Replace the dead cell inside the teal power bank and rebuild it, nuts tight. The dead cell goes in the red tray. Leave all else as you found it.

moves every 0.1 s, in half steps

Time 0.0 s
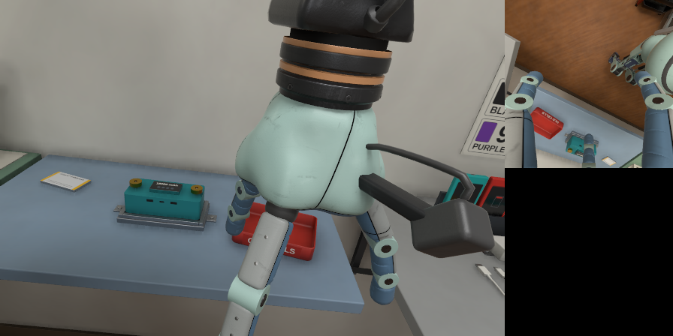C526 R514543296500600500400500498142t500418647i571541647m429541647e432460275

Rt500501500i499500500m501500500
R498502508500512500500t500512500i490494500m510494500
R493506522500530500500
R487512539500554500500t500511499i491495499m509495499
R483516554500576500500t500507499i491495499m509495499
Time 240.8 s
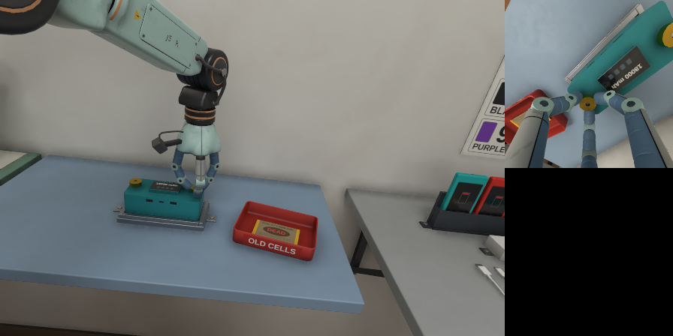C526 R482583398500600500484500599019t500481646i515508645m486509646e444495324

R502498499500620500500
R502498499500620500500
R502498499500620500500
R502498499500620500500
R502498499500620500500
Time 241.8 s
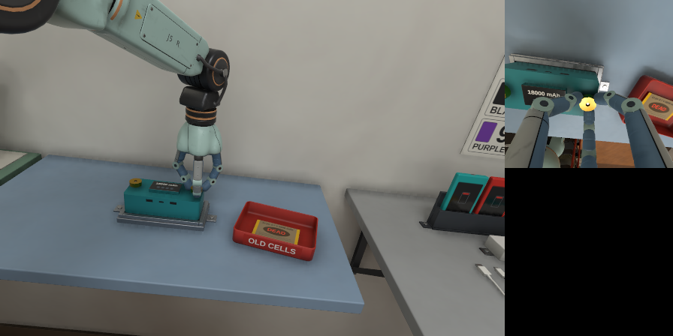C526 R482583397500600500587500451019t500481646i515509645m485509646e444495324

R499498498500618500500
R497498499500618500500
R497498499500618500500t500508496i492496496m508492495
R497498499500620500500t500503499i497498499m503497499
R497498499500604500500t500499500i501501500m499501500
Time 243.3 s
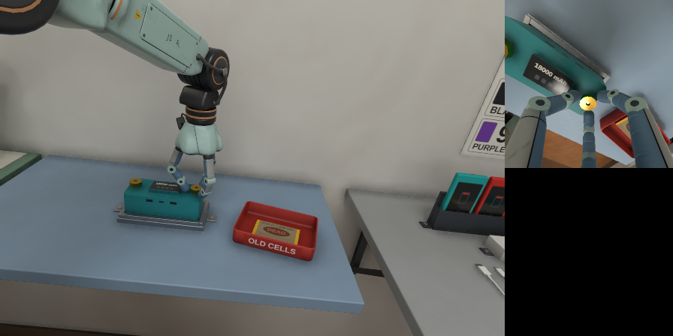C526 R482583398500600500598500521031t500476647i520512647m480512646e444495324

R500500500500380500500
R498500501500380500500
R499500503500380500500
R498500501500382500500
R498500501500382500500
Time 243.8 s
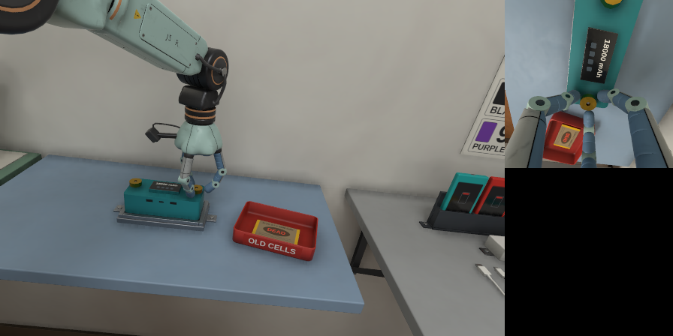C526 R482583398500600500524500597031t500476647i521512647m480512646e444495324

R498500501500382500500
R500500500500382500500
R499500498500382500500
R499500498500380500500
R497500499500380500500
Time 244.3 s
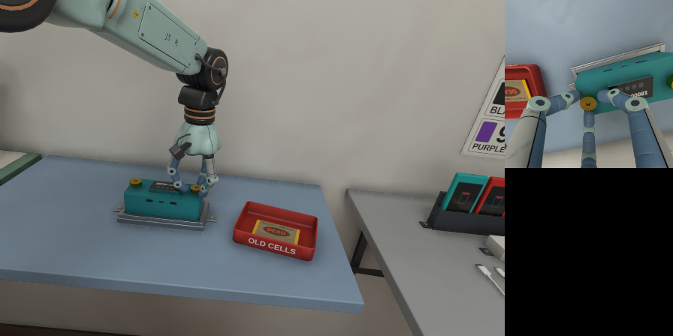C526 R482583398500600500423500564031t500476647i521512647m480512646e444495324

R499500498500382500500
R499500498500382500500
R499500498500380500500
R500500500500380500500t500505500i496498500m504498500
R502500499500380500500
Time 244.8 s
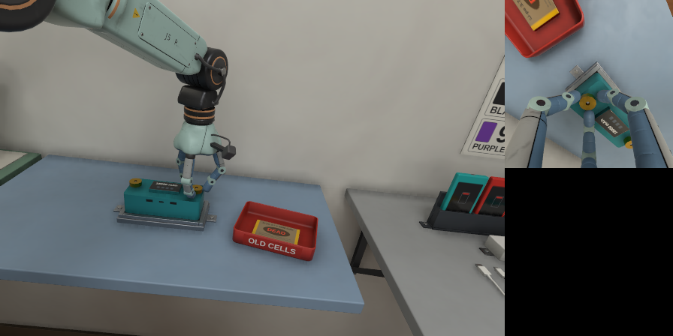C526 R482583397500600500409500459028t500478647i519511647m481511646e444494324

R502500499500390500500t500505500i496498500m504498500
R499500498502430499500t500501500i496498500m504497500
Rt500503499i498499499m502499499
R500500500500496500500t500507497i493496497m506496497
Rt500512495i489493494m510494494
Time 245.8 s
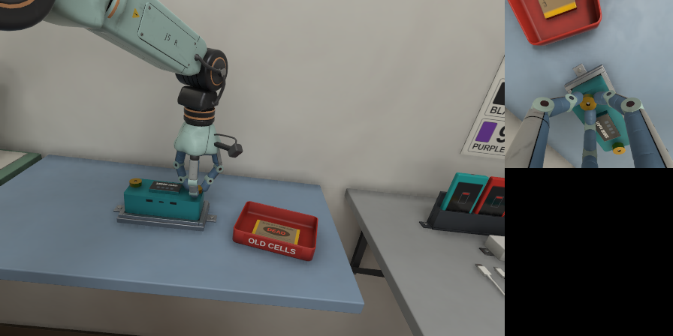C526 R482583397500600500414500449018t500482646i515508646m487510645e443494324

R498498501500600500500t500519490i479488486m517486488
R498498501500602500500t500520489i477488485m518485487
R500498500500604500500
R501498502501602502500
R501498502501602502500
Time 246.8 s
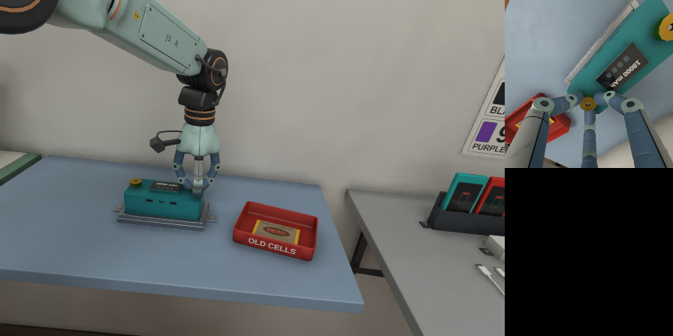C526 R482584398500600500490500600018t500482646i514509645m487509645e444495324

R500498500500586500500
R500500500500576500500
R500498500500568500500t500517491i482488488m515485489
R502498499500564500500t500514493i486490491m511487492
R502500499500562500500
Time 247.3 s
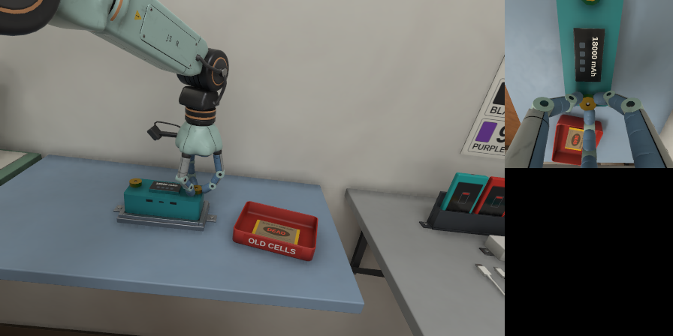C526 R482584398500600500554500584019t500481646i515508645m486509645e444495324

R500498500500560500500m510487492
R499498498500560500500
R499500498500560500500
R499500498500560500500
R499498498500560500500t500516492i483490490m514486490
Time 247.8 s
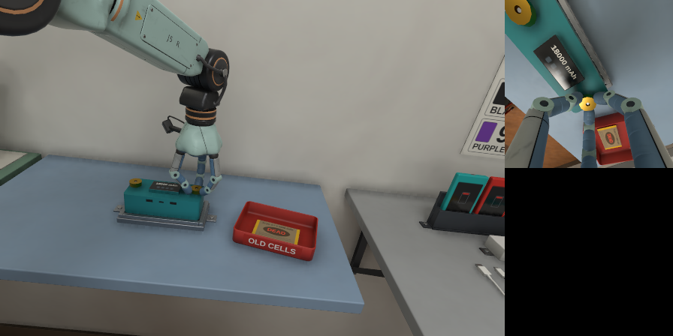C526 R482584398500600499591500542019t500481646i515508645m486509645e444495324

R499498498500560500500t500518491i480489488m516484489
R499498498500560500500t500520490i478488486m518483487
R499498498500560500500
R500498500500560500500t500520489m516482487
R500498500502558499500m515481487
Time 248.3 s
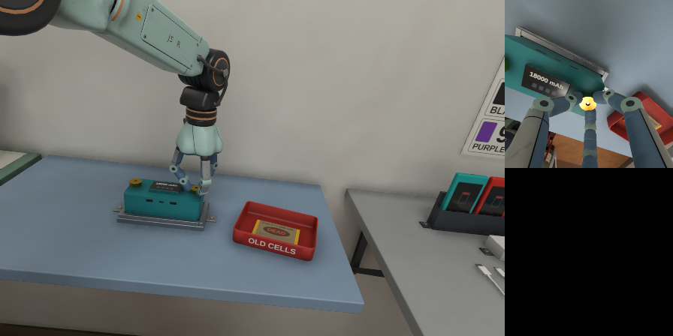C526 R483584397500600499599500487018t500481646i516506645m488510645e444495324

R498498501502544499500
R498498501500530500500
R500500500500522500500i476492486m513479487
R500500500500520500500
R500500500500496500500m512477487
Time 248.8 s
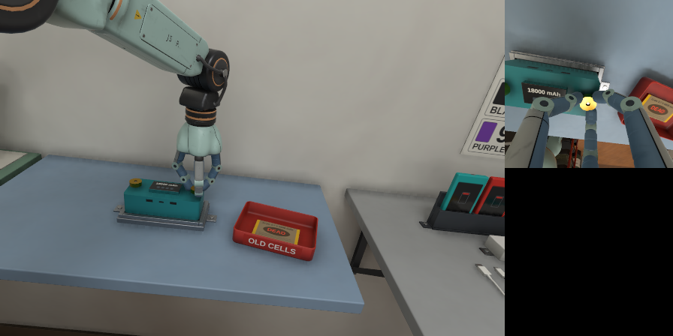C526 R482584397500600500594500465018t500482646i516506645m489511645e444495324

hold
Ri475493486m512477487
R500500500500502500500
hold
Rt501515492i482493490m512484490
R498498501t500505498i494498498m504494498
R498496501t500499500i501500500m499500500
Rt500497500i503501500m497501500
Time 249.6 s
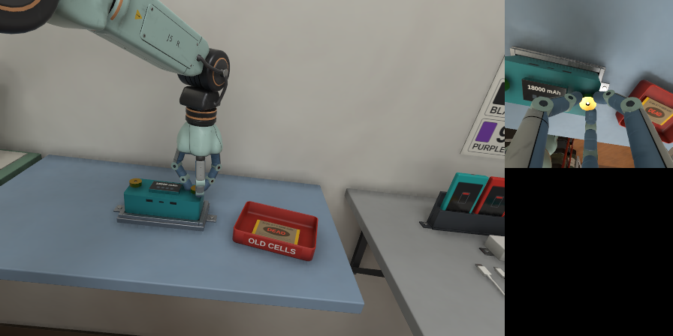C526 R482583397500600500595500469020t500480646i516507646m488511645e444495324

R500496500t500495500i504502500m495502500
R500494500t500483500i516510500m482507500
R500494500t500474500i525516500m471513500
R500494500i521514501m476511501
R497492499t500483500m486507500
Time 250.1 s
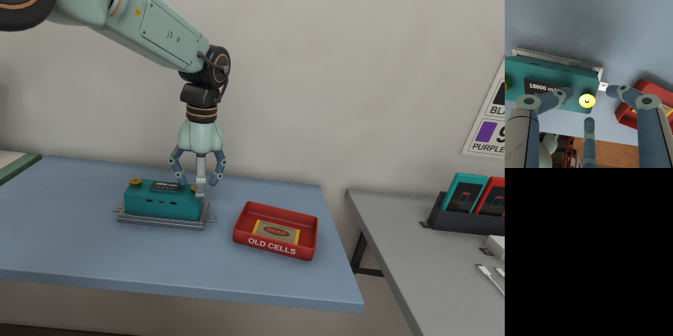C526 R483582397500600500595500469067t500461646i537520646m463522646e444494323

R497486499t500487500
R500478500t500497501
R503462501t500501501
R500444500m500500501
R499422498
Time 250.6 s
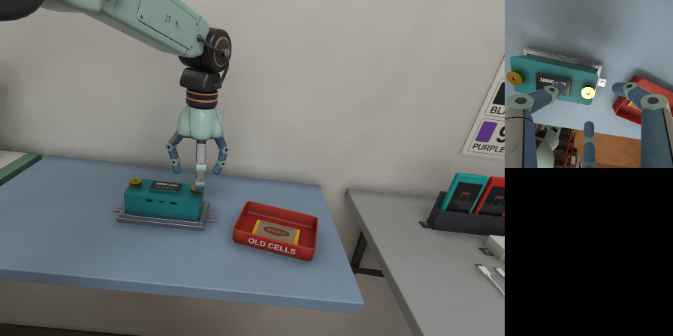C526 R482575397500600500595500469081t500451647i542524647m459524646e443492322

R500410491
R500422470
R501444450
R500468444
R498488449
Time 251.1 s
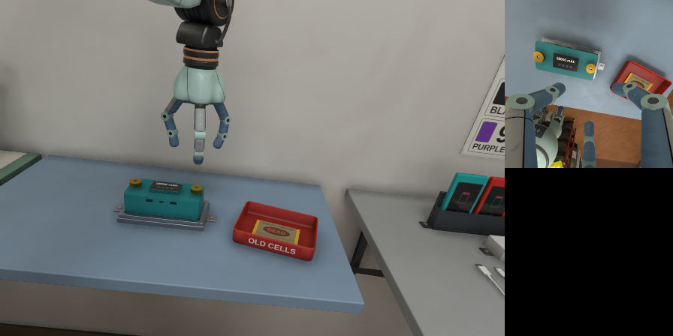C526 R482556388500600500595500469080t500452647i542524647m459524647e440482313

R498498462
R500500475
R501500488
hold
hold
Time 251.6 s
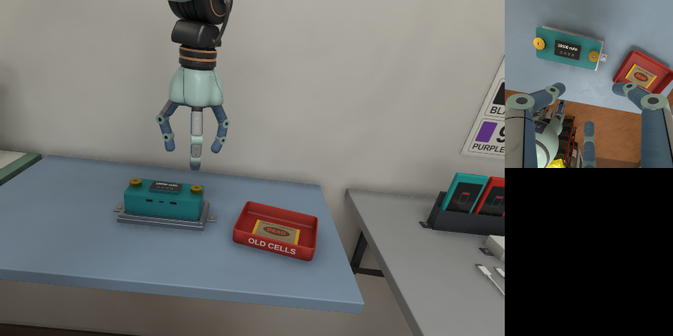C526 R482555382500600500595500469080t500452647i542524647m459524647e438478308

hold
hold
hold
hold
hold
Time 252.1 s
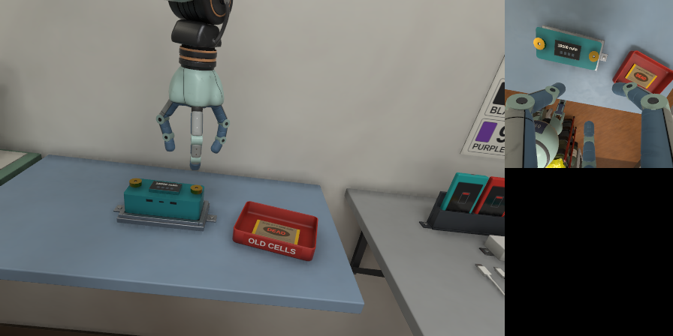C526 R482555382500600500595500469080t500452647i542524647m459524647e438478309

hold
hold
hold
hold
hold
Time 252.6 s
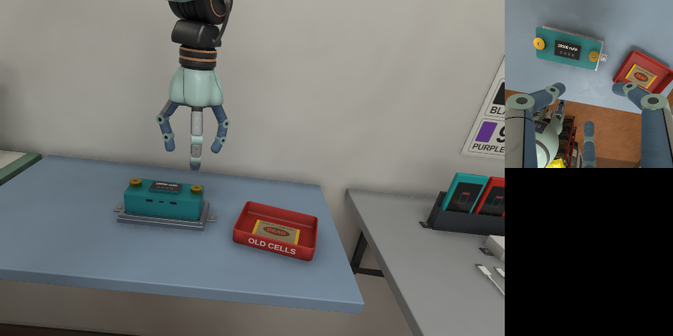C526 R482555382500600500595500469080t500452647i542524647m459524647e438478309

done
